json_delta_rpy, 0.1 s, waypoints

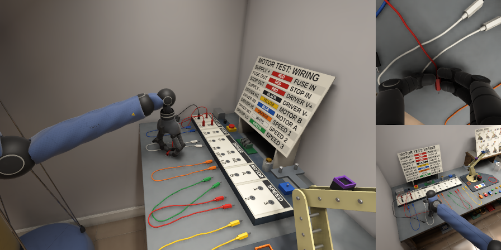R 751 -129 2, 1 -3 -100, 56 -83 3, 5, tips 0 -17 158, 15 7 160, -15 15 160. Base. Camera 543 -840 538, 34 81 -47, 92 -39 0

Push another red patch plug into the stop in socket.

{"arm": {"position": {"x": -0.3, "y": -0.4, "z": -0.7}, "rotation": {"roll": 0.0, "pitch": 0.1, "yaw": 0.0}, "grip": 0.00, "thumb": {"thumb_x": 0.0, "thumb_y": 2.6, "thumb_z": -0.7}, "index": {"index_x": 0.0, "index_y": -1.6, "index_z": -0.5}, "middle": {"middle_x": 0.0, "middle_y": -1.8, "middle_z": -0.9}}, "base": {"forward": -0.1, "left": 0.0, "turn_left": 0.0}}
